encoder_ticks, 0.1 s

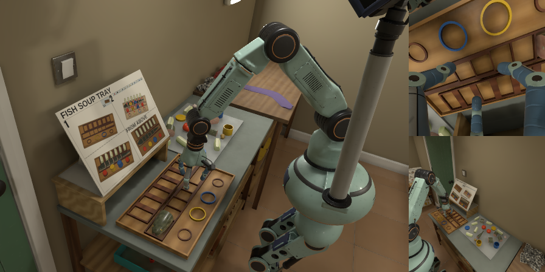R joints -31 36 107 -7 31 0, 401 255 105, 1 0 -100, 79 61 1, 73, tips 0 -45 146, 39 22 146, -38 22 146. Torso joints 291. Base. Camera 90 1057 885, 27 -78 -56, -91 -40 11
1691,2459,3261,1964,2403,2044,73,0,-45,146,39,22,146,-38,22,146,291,0,0,2048

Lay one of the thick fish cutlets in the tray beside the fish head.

1753,2444,3289,1972,2387,2165,74,0,-45,146,39,22,146,-39,22,146,291,0,0,2048
